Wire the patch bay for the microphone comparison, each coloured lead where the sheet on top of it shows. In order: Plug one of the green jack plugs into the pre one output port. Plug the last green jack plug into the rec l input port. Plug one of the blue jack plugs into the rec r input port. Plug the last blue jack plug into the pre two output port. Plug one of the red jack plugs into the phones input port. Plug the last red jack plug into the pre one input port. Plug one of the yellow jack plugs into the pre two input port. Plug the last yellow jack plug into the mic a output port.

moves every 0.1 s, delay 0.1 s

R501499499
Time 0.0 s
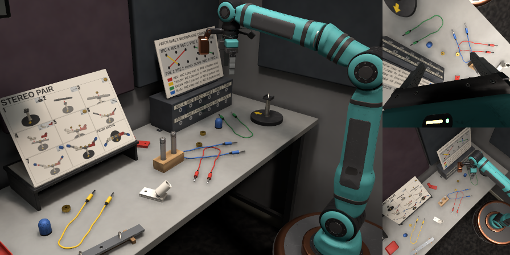C526 R536616618500600500511500401110

B501503500
B505510500
B509521500
B514532500
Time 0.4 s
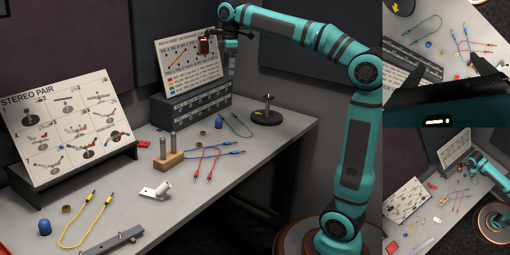C526 R535617614500600500511500401110

B518541501
B522549501
B524555501
B526559500
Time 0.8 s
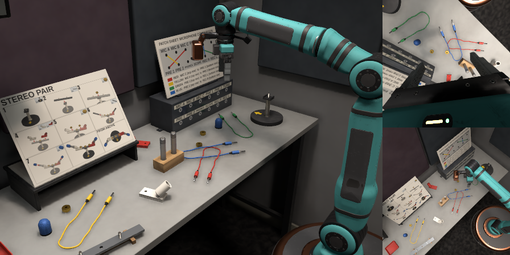C526 R528617593500600500511500401110

B527562500
B527562501
B526561501
B525557501
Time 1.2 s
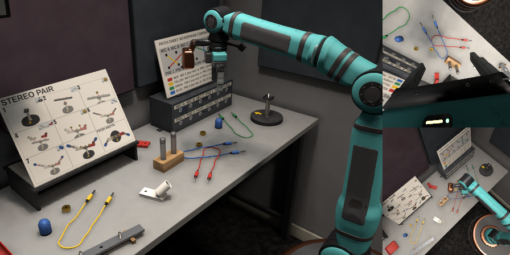C526 R520616565500600500511500401110

B523551500
B520544500
B516536501
B511526501
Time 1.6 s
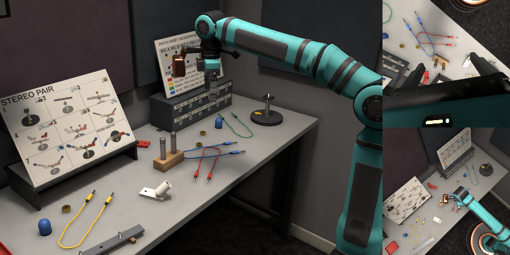C526 R513616545500600500511500401110

B506515500
hold
hold
hold
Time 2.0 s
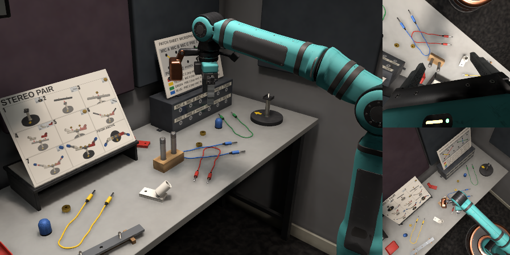C526 R512616542500600500511500401110

hold
hold
hold
hold
R502501504500502501460
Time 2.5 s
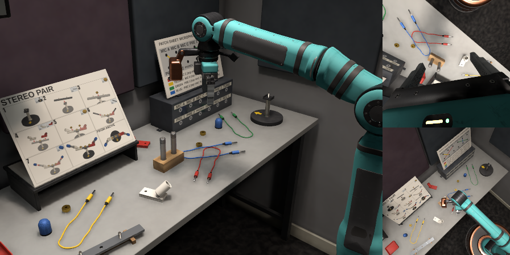C526 R512616542500600500511500401110

R504505511500504503460
R506511523500508505460
R509516536500512508460
R511521551501517512474
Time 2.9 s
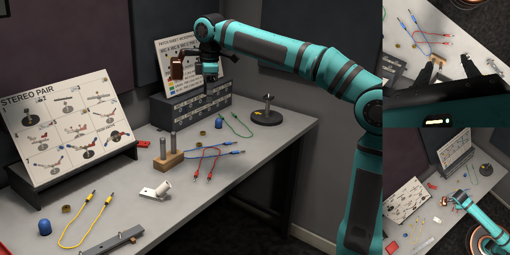C526 R513619546497600500506500400048

R513526563501520515500
R515528571503523517500
R516529576504524518500
R517528578506525519500
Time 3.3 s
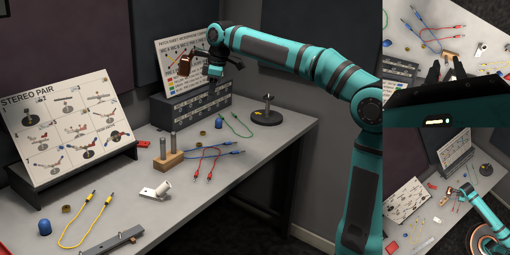C526 R516628567480598503483499402032

R518527579508525519500
R519527580509525518500
R519527581510525517500
R519527582512525517500
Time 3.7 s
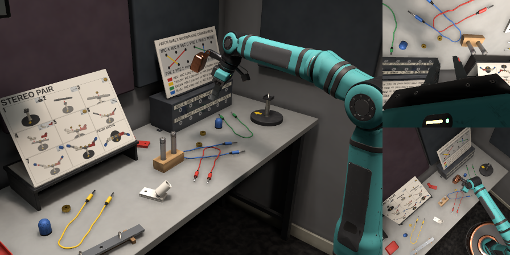C526 R521637593463591517456499410032

R520526581513525516500
R521526581514526515500
R521526581515526514500
R521527580515525512500
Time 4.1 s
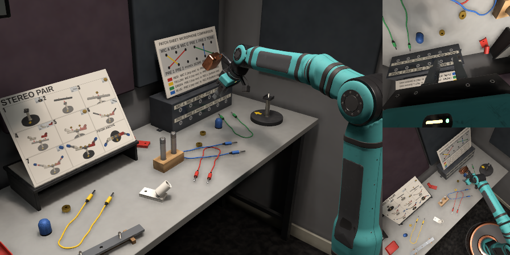C526 R527646621456580540432499427032

R521529579515524511500
R521533574513523508500
R521539569511522506500
R519547560506520502500
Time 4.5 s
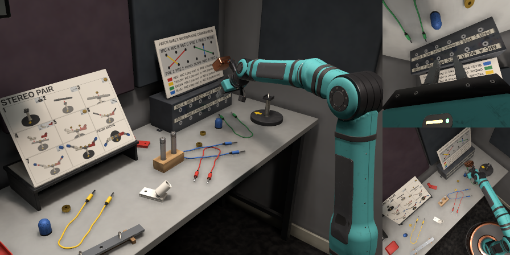C526 R533657647461568563415499448032

R515553550502517500500
R510555539498512499500
R506551528497508498500
R502540519
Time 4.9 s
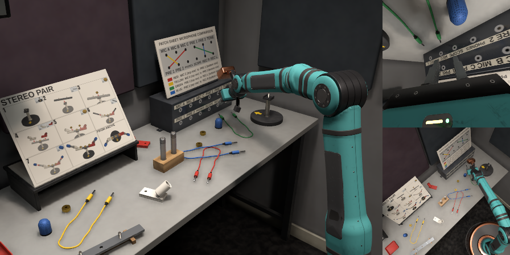C526 R537674663472566570407499464032

R500527512498502499500
R500514506
hold
hold
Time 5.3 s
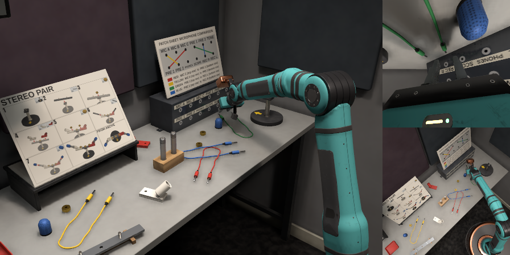C526 R537684668475568569406500466032

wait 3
R501498499
R501497499
hold
hold
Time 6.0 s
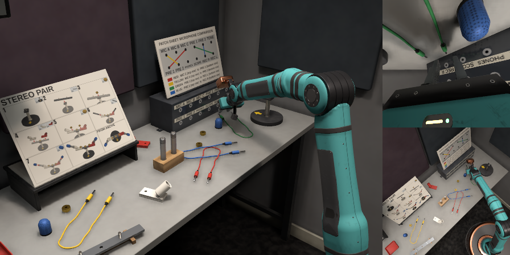C526 R537684668475568569406500466032

hold
R501501500
R500505502500501500500
R500513505
R499519508499502499500
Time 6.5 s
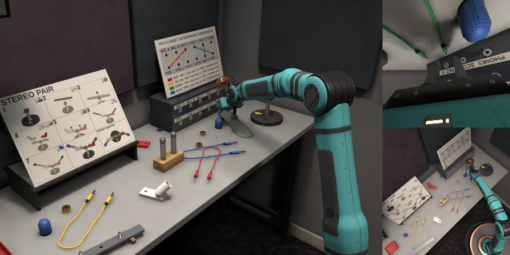C526 R537686668476568569406500467032

R499521508
R498519507
R499515505
R499511504
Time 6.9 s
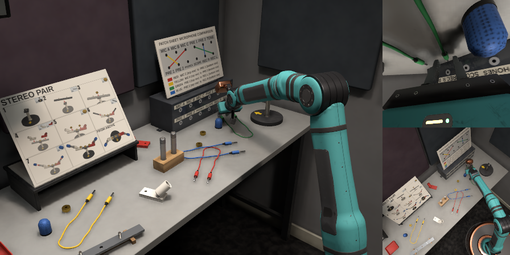C526 R536693671477569568405500468032

R500506502
hold
hold
R501499499500500500468
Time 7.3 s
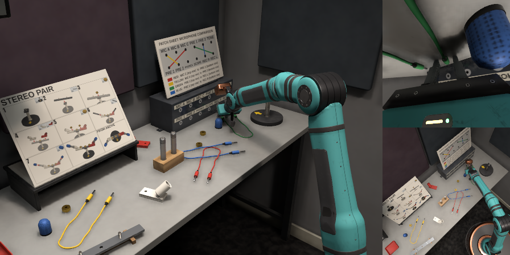C526 R536695672477569568405500468032

hold
hold
hold
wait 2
R501492500
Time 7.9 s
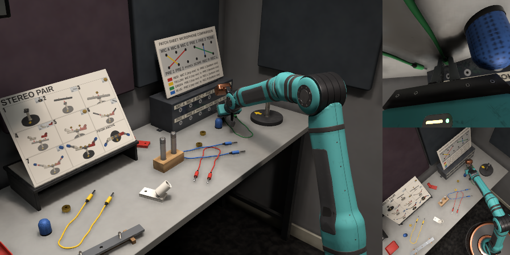C526 R536695672477569568405500468012

R501484499
R501470495501496500500
R502460490501492501500
R503459483501486501500
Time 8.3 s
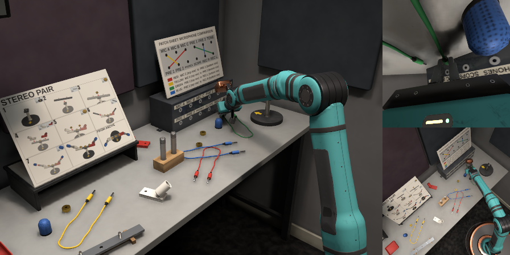C526 R536687671475569568406501465012

R504465478501482501500
R504471476501478501500
R502472478501476501500
R500465487500475501500
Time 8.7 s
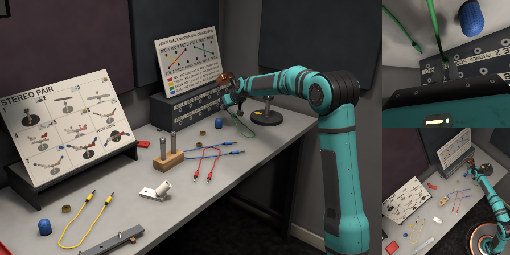C526 R537677664460568561417501445012

R497458499499475500500
R490468512499480499500
R484486521499487499500
R481503521499493500500
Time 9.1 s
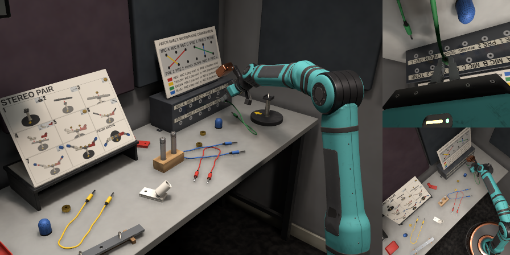C526 R534667666447569550432501427012

R484509517
R491507509
hold
hold
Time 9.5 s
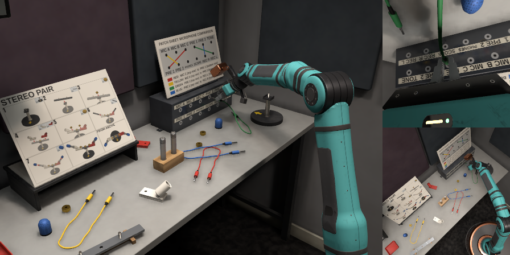C526 R530670670446569548434500425012

hold
hold
R500499501
R498498502500500499500
R497498504
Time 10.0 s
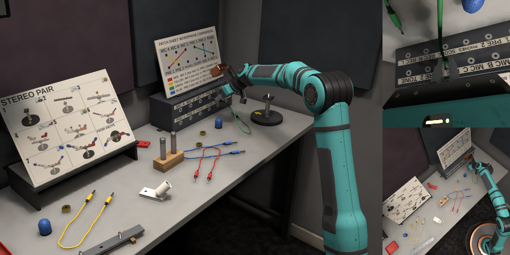C526 R530670671446569548434500425012

R496498504
R496498504
R496498504
R495498504
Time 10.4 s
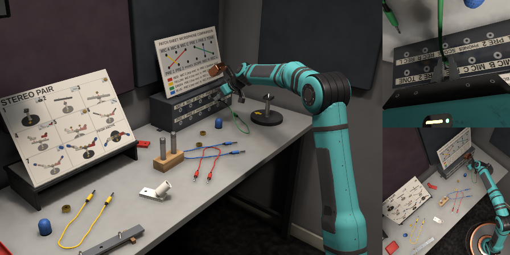C526 R528670672447570548434501425012

R495498505
R495499505
R496499504
R496499504
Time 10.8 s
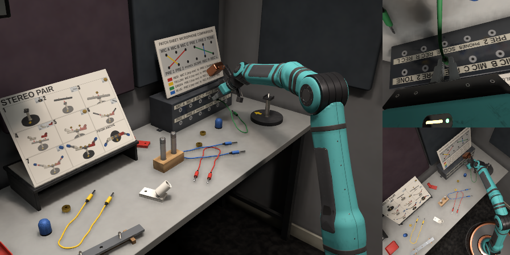C526 R526670674447570548434501425012

R495499505
R494499506
R494499505
R494499506
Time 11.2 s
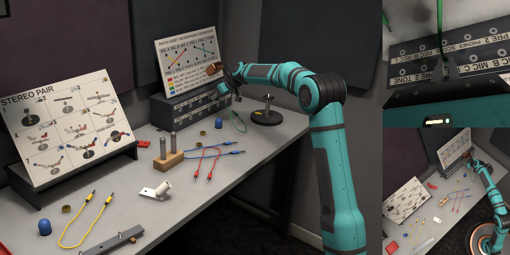C526 R525670675447570547434500425012

R493499507
R492499508
R493499507
R494499505
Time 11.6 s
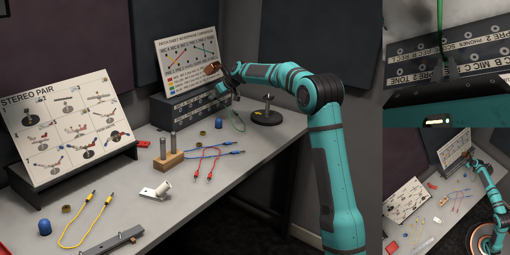C526 R523670677447570547434500425012

hold
R498499502
R500499501501500501500
R501499499
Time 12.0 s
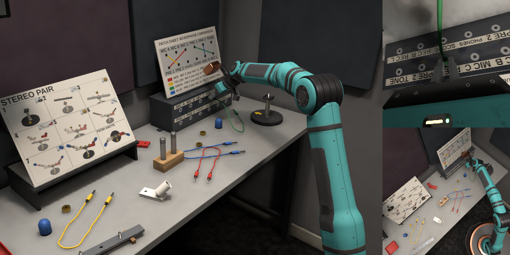C526 R523670677447571547434500425012

R503499498
hold
hold
hold
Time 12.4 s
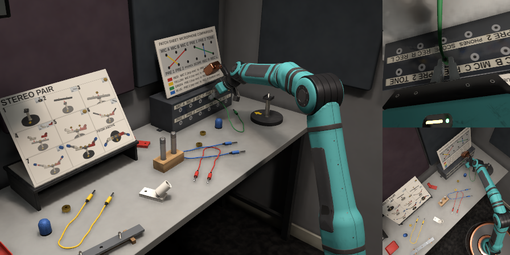C526 R523670677446570548434500425012

R501498499
R500498499500500500520
hold
hold
R501499500
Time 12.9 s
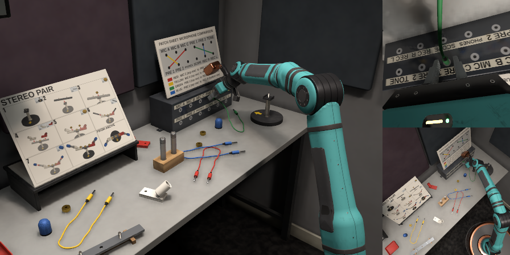C526 R523670677446570548434500425032

R501498499
R504495497
R507489494
R513479489
R518469486501501501500
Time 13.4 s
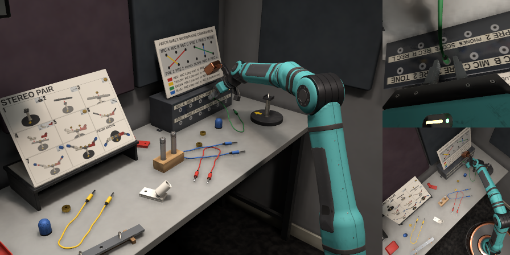C526 R524668675446570548434500425032

R523453487503505502500
R527440493505510505500
R531432500507516506500
R535433506508521507500
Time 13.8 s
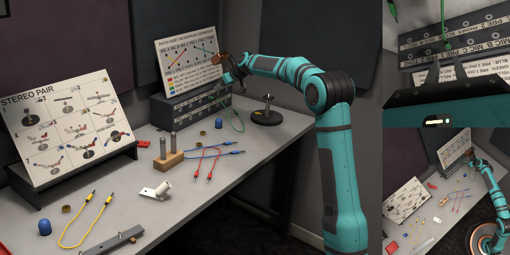C526 R532651673448565555427501431032

R540452509507526505500
R544479510505528503500
R541515509503526501500
R535543507502522501500
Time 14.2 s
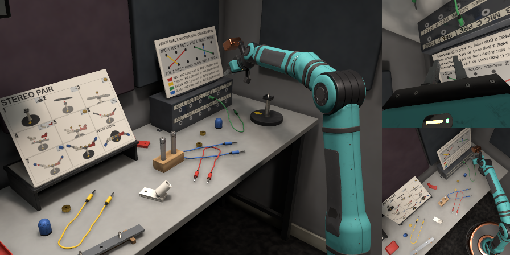C526 R546641676464559572410500455032

R527560505501517500500
R521567503501513500500
R517568502501510500500
R515567502501509500500
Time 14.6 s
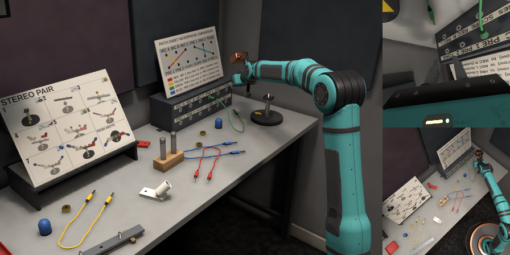C526 R553662678477558578404500471032

R511561505500507500500
R507552507500505500500
R504538508
R502524506
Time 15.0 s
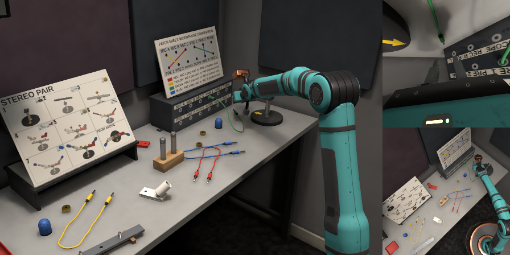C526 R556680681482558579403500478032

R501512504
hold
hold
hold
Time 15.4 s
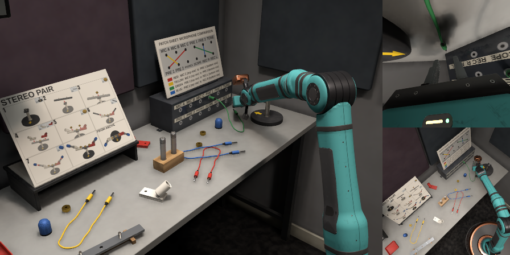C526 R556684682482558579402500478032

hold
R501502501500501500500
R501505503
R500512506499501500500
R499518508
R499521509
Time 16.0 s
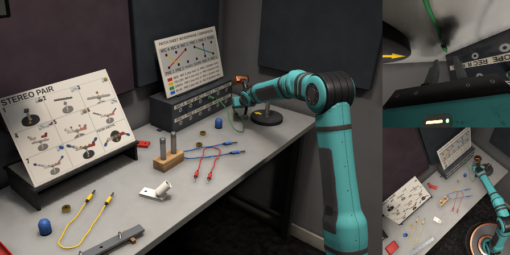C526 R556686683483558579402500479032

R499519508
R500515506
R500511504
R501506502
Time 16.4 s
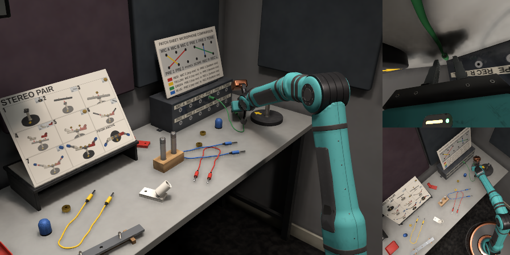C526 R555693686483559579402500479032

hold
hold
R501499499500500500468
hold
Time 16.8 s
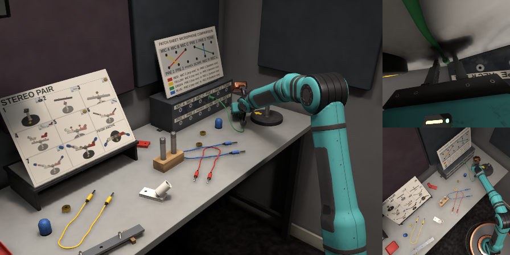C526 R555695686483559579402500479032

hold
hold
hold
hold
R500493499
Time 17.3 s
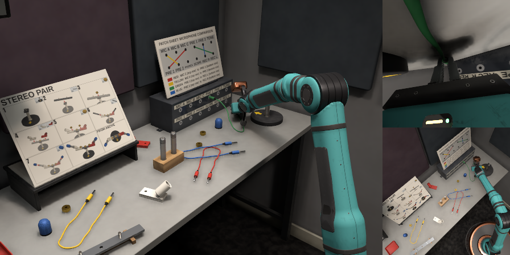C526 R555695686483559579402500479013

R499486500
R496474503500497498500
R493463506501494496500
R488456510502488492500
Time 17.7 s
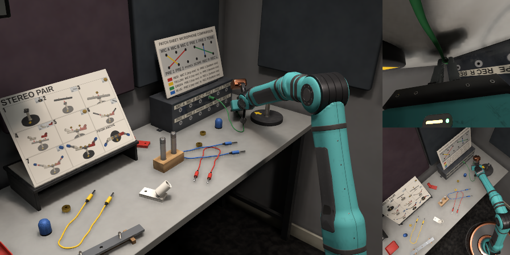C526 R554688687482559579403502477013

R484452513504484490500
R485455511505480488500
R490460507506478487500
R498469499507477486500
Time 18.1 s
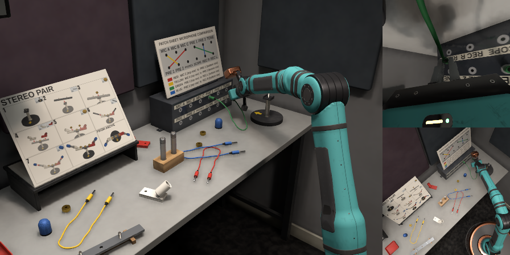C526 R549674691474558577411516458013

R507480491508477487500
R513491486509478488500
R514507485509480489500
R512522489509481490500
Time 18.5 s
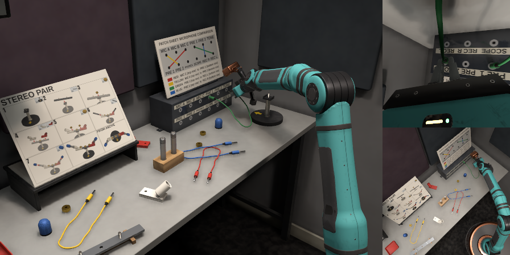C526 R552670688463555575427533440013

R508532497507484492500
R504533509505489495500
R501528517
R501522521501497499500
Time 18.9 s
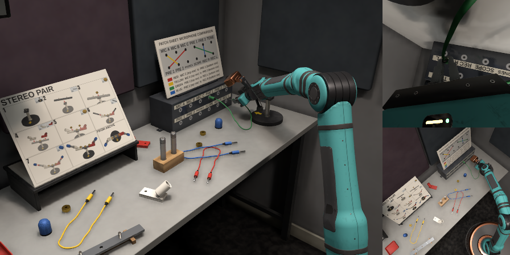C526 R554681689457553573439542433013

R500516520
R501511517
R500507512
hold
